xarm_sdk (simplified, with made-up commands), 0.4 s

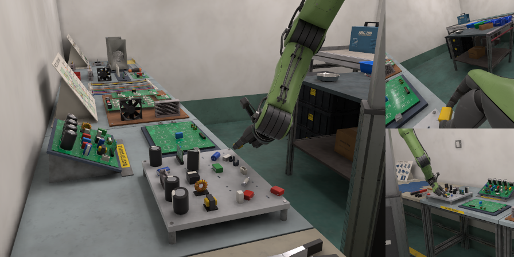R 71 -458 39, -24 -68 -69, -94 34 0, 12, tips 15 27 124, 15 64 125, 7 44 65, -10 41 57. Base. Camera 995 -258 414, -88 -33 -33, -35 94 -2
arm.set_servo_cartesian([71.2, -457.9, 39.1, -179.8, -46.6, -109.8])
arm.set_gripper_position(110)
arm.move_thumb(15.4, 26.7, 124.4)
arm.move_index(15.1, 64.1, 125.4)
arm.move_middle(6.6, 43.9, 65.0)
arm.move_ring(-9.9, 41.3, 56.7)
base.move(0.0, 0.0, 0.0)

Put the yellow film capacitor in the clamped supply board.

arm.set_servo_cartesian([71.8, -461.0, 104.6, -166.9, -49.1, -113.5])
arm.set_gripper_position(0)
arm.move_thumb(17.8, 41.5, 120.2)
arm.move_index(17.5, 49.2, 120.8)
arm.move_middle(6.6, 45.0, 63.0)
arm.move_ring(-9.9, 42.8, 55.8)
